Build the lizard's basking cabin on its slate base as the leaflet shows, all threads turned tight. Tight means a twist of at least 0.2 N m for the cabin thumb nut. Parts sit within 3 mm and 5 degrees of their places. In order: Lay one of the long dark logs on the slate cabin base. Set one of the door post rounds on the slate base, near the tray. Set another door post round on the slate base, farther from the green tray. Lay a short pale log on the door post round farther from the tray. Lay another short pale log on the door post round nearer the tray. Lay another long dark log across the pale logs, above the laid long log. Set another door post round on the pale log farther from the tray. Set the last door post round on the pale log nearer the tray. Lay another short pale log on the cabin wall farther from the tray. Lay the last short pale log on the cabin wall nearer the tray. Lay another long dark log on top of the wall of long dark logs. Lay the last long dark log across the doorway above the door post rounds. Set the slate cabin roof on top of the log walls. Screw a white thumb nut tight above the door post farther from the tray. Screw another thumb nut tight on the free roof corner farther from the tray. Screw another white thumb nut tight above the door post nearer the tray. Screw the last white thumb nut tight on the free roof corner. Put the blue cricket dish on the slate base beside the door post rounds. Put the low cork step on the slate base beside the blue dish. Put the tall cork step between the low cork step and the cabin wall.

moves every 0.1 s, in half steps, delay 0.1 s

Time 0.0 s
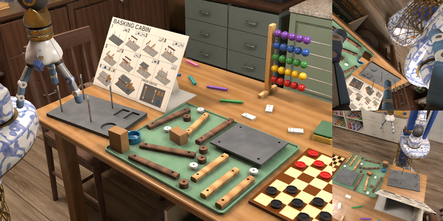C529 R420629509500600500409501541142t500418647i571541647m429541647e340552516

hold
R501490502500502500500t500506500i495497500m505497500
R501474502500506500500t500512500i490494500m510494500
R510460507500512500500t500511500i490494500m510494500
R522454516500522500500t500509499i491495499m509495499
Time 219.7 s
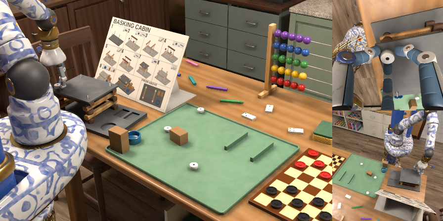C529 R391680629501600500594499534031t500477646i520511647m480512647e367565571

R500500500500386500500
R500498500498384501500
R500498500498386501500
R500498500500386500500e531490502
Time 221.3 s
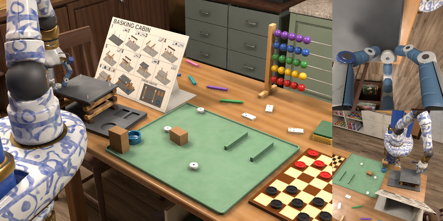C529 R390680629500600500414500448031t500477646i520511647m480512647e396558574

R500498500500388500500
R500500500500406500500
R500500500500428500500t500502501i496498500m503498500
R500500500500456500500t500504501i495497500m505497500
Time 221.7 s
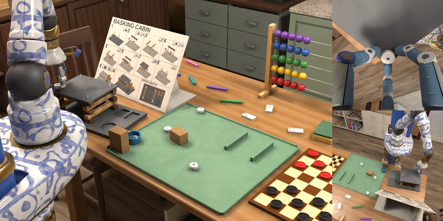C529 R390680629500600500482500402030t500477646i520511647m480512647e403558574

R502500499500478500500t500505500i495497500e518502501
Rt500506500m502498500
Rt500502499i497499499m502499499
Rt500504498i494497497m507497497
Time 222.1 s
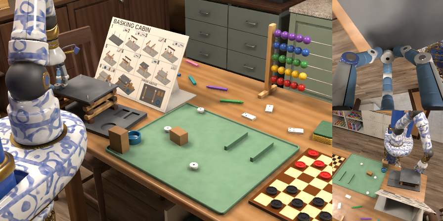C529 R390680629500600500497500400023t500481647i517509648m482510648e405558574

Rt500508496i489494494m511494494
R500500500500504500500t500510495i487493493m514493493
R500500500500526500500i488493494
R500498500500552500500t500509496
R499498498500582500500t500507497i489495495m511494495
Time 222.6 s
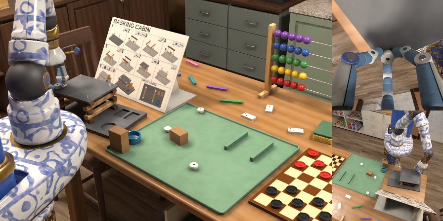C529 R390680629500600500485500401021t500482646i516508647m484510647e404558574

R500498500500604500500t500508496i487495494m511493494
R500498500500614500500m512492494
R500500500500616500500
R500500500500616500500i486496494m511492494e464498495
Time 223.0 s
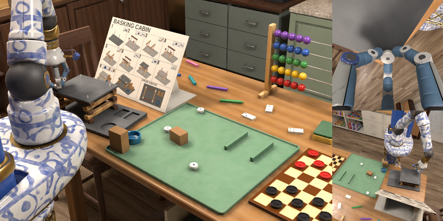C529 R390680629500600500422500438021t500482646i517508647m484510647e398558574

R500498500500618500500
R500498500500616500500
R500498500500616500500
R500498500500616500500
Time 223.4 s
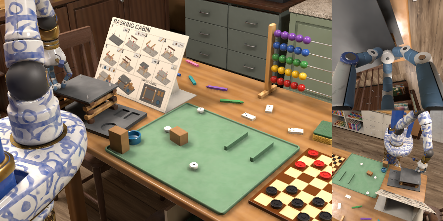C529 R390680629500600500400500507021t500482646i516508647m484509647e393558573

R500500500499616498500
R500500500499614498500e460506497
R500498500500616500500
R500498500502616499500
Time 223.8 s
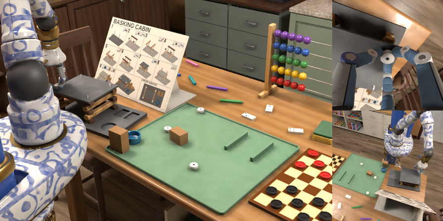C529 R390680629500600500439500579021t500482646i516508647m484509646e386559573

R500500500500616500500
R500500500500618500500
R502498499500616500500e460510497
R502498499500616500500
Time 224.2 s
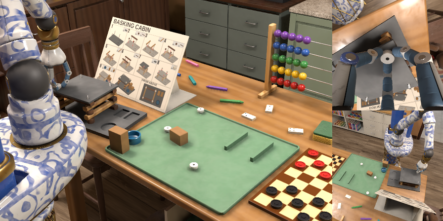C529 R390680629500600500519500598021t500482646i516508647m484509646e379560572

R500500500500614500500
R500498500500614500500
R500498500500616500500e458518497
R500500500500616500500
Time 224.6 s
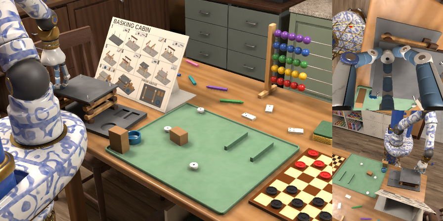C529 R390680629500600500586500551021t500482646i516508647m484509646e371563572

R500500500499616498500
R502498499499618498500
R502498499502618499500
R500500500502616499500e456528498
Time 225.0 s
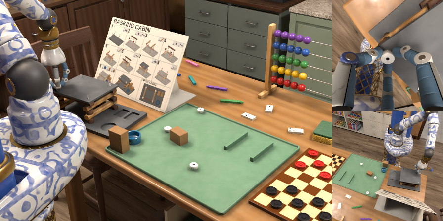C529 R391680629500600500592500460021t500482646i516509647m484509647e361568571

R500498500500616500500
R500498500500616500500
R502500499500614500500e462534499
R500498500500614500500
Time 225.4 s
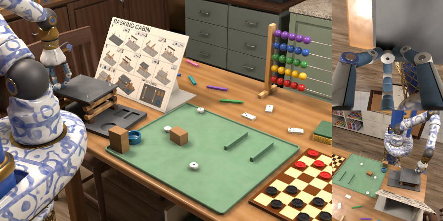C529 R391680629500600500540500408021t500482646i516509647m484509646e354573571

R500498500500614500500t500507498i490497496m509495496
R500498500500598500500t500502500i496499499m503498499
R500498500500574500500t500499500i501500500m499500500
R500500500500538500500i501501500m499500500
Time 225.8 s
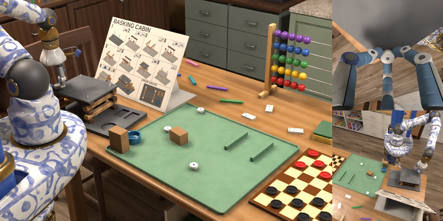C529 R391680629500600500464500407022t500481647i517509647m484510647e348580571

R500500500500504500500t500498499i501501499m498500499
R502500499500470500500t500497499i501502499m498501499e503496500
R502500499500442500500t500497500i502502500m498501500
R500500500500414500500t500499500m498501500
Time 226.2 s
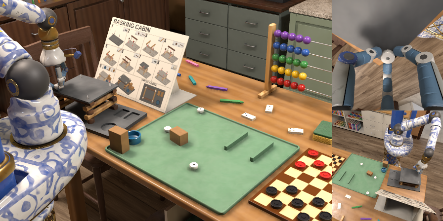C529 R391680629500600500456500410026t500479646i518510647m482510646e347581571

R500498500500394500500i502501500
R500498500500384500500m499501500
R500500500500382500500t500499500e533470501
R500500500500384500500
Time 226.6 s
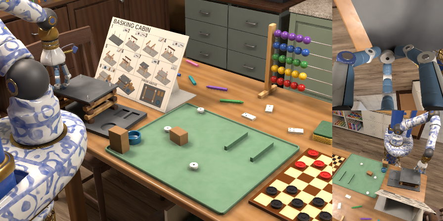C529 R391680629500600500526500403030t500478646i520511647m480511646e353574571

R500498500500384500500
R500498500500384500500
R502498499500384500500
R500500500500384500500e537478500
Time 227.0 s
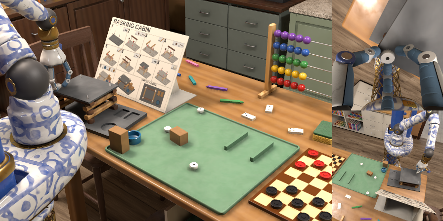C529 R391680629500600500589500455031t500477646i521511647m480512646e361568571

R500498500500384500500
R500498500500384500500
R502500499500384500500
R500500500500386500500e535486504
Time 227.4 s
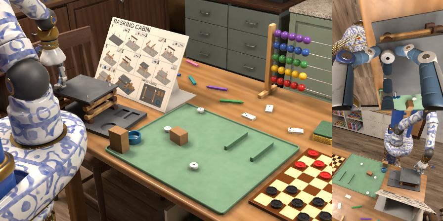C529 R390680629501600500592499538031t500477646i521511647m480512646e369564571

R500498500498384501500
R500500500498384501500
R501500502500384500500
R500500500500384500500
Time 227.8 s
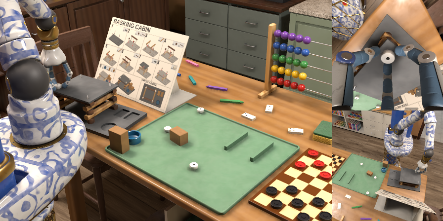C529 R390680629500600500533500594031t500477646i521511647m480512646e378561572

R500498500500384500500e530494500
R500498500500384500500
R500500500500386500500
R500500500500384500500
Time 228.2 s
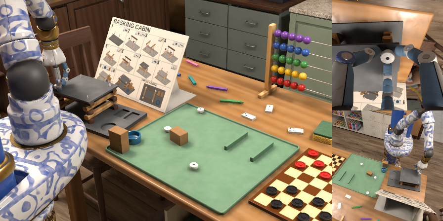C529 R390680629500600501451500587031t500477646i521511647m480512646e384559572

R502500499500384500500
R500498500500384500500
R500498500499384498500
R500500500499382498500e525498504
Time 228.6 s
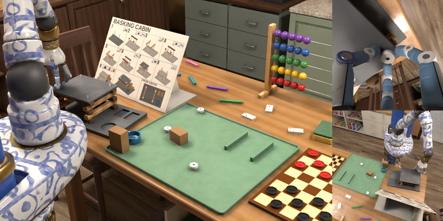C529 R390680629500600501402500522031t500477646i521511647m480512646e392558573

R500500500500384500500
R500500500498384501500
R500500500500384500500
R500500500500384500500e527502503
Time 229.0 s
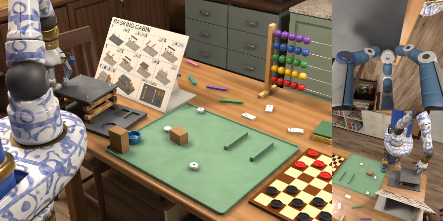C529 R390680629500600500419500441031t500477646i521511647m480512646e398558574

R499498498500386500500
R500500500500404500500
R502500499500426500500t500502501i497499500m502499500e532504503
R502500499500454500500t500504501i495498500m504498500
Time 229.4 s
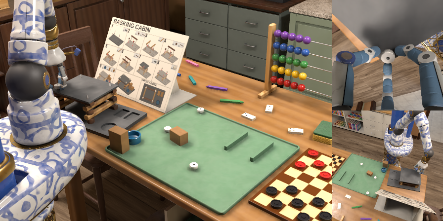C529 R390680629500600501485501401031t500477646i521511647m480512646e404558574

R502500499500478500500t500504500e521504502
Rt500506500i495497500m504498500
Rt500501500i495497500m502499500
Rt500502498i497498498m503498498
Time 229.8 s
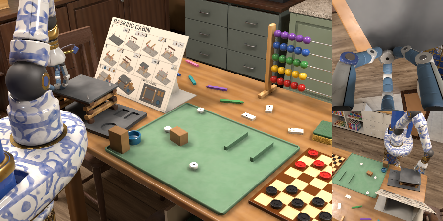C529 R390680629500600501508501400024t500480647i517510647m482510647e408559575

Rt500506497i493496496m508496496
R500500500498504501500t500507497i492496495m508495496
R498498501500526500500
R498498501500552500500
